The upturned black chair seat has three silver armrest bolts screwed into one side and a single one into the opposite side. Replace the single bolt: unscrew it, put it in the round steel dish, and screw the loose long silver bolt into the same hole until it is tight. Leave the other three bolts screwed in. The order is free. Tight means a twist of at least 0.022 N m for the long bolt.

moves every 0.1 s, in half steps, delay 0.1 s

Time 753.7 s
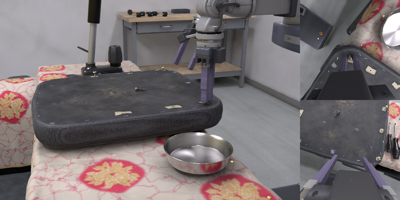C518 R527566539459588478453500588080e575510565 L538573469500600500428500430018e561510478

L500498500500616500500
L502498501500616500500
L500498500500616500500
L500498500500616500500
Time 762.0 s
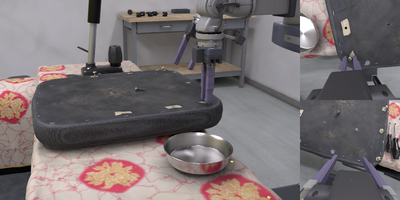C518 R527566539459588478453500588080e575510565 L537573469500600500495500600018e561510478

L502498501500616500500
L500498500498616499500
L500498500500616500500
L500498500500616500500
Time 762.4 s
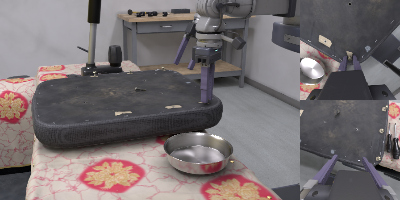C518 R527566539459588478453500588080e575510565 L538573469500600500571500571018e561510478

L500498500500616500500
L499498502500614500500
L502498501500616500500
L502498501499618502500
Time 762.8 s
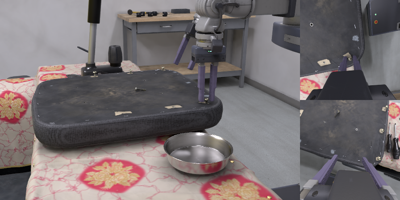C518 R527566539459588478453500588080e575510565 L537573469500600500600500495018e561510478

L502498501499616502500
L500498500500616500500
L500498500500608500500
L500498500500570500500
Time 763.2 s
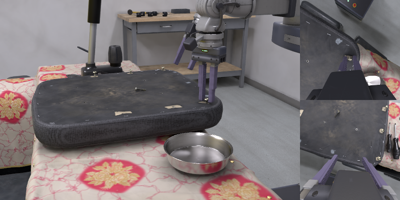C518 R527566539459588478453500588080e575510565 L538573469500600500565500424018e561510478

hold
L500498500500504500500
hold
L500498500500500500492
L502498501500498500500
